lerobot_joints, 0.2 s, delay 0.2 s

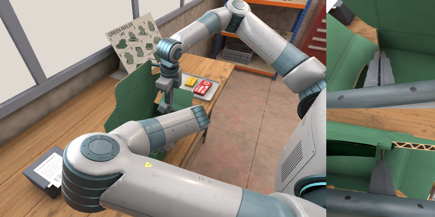R joints 115 25 -107 103 -69 80 -108, 570 -83 72, -1 0 -100, 1 -100 0, 0. L joints 106 21 -111 132 53 -103 131, 593 127 40, 72 27 -64, 36 -93 0, 2. Torso joints 557. Base. Camera 294 458 606, 37 -65 -66, -87 -49 0
{"right_j1.pos": 114.6, "right_j2.pos": 24.9, "right_j3.pos": -106.9, "right_j4.pos": 102.8, "right_j5.pos": -69.3, "right_j6.pos": 79.9, "right_j7.pos": -107.8, "right_grip.pos": 0, "left_j1.pos": 106.2, "left_j2.pos": 21.3, "left_j3.pos": -110.8, "left_j4.pos": 132.0, "left_j5.pos": 53.2, "left_j6.pos": -102.8, "left_j7.pos": 131.4, "left_grip.pos": 1, "t1.pos": 557.5, "forward.pos": 0.0, "left.pos": 0.0, "turn_left.pos": 0.0}

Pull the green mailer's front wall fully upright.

{"right_j1.pos": 113.6, "right_j2.pos": 24.2, "right_j3.pos": -107.2, "right_j4.pos": 102.0, "right_j5.pos": -70.1, "right_j6.pos": 79.3, "right_j7.pos": -108.0, "right_grip.pos": 0, "left_j1.pos": 106.0, "left_j2.pos": 21.5, "left_j3.pos": -110.9, "left_j4.pos": 131.4, "left_j5.pos": 53.4, "left_j6.pos": -102.2, "left_j7.pos": 130.9, "left_grip.pos": 0, "t1.pos": 556.9, "forward.pos": 0.0, "left.pos": 0.1, "turn_left.pos": 0.0}
